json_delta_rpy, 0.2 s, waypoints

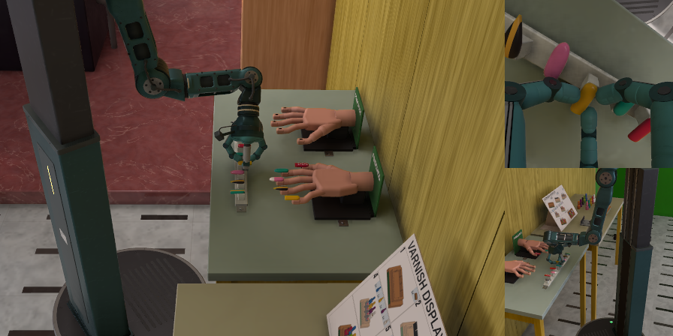R 315 -199 31, -8 -3 -100, 55 83 -7, 19, tips 0 -19 136, 15 9 136, -15 9 136. Base. Camera -514 -1333 1151, 47 62 -63, 81 -59 3

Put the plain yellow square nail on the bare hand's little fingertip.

{"arm": {"position": {"x": 0.0, "y": 0.0, "z": 2.9}, "grip": 0.02, "thumb": {"thumb_x": 0.0, "thumb_y": 5.1, "thumb_z": -2.5}, "index": {"index_x": -4.6, "index_y": -2.8, "index_z": -2.1}, "middle": {"middle_x": 4.5, "middle_y": -2.7, "middle_z": -2.0}}, "base": {"forward": 0.1, "left": 0.0, "turn_left": 0.0}}
